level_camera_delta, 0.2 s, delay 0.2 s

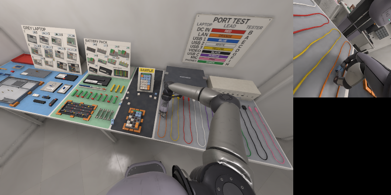R 118 609 329, 0 100 0, -35 0 -94, 7, tips 14 24 91, 15 51 92, 6 37 62, -8 34 55. Base. Head -8 52. Camera 612, 0 79 61, 100 0 0

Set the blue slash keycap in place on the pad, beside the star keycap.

R498481500500501500493t500504499i500497498m500500497r500500498 B500500500
